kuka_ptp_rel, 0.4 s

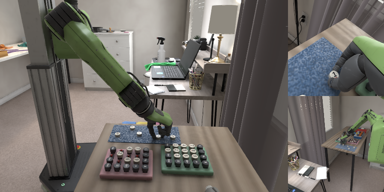R joints -51 104 84 18 104, 440 -499 18, -2 15 -99, 99 13 0, 7, tips 16 30 124, 16 60 125, 6 44 72, -10 40 63. Torso joints 601. Base. Camera 336 -1141 434, 7 93 -37, 100 -7 1

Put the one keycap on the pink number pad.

PTP_REL {A1 0.03, A2 0.10, A3 0.03, A4 0.09, A5 0.11}
GRIP(0.0)
SET_middle({middle_x 0.1, middle_y 0.3, middle_z -3.9})
SET_ring({ring_x 0.0, ring_y 0.1, ring_z -4.1})
SET_torso({t1 33.1})
